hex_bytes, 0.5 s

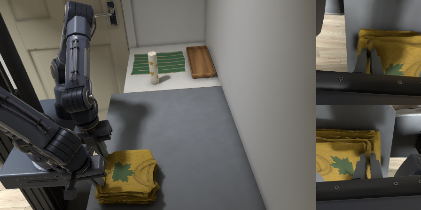R -235 661 501, 13 96 25, -99 14 -2, 7. L -239 662 616, 14 99 -5, 99 -14 1, 7. Base. Camera 1538, -5 61 79, 100 8 0

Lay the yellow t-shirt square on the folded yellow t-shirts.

8038598037FE7F98039E87FD7A18007F77ED7FF9D9800800800
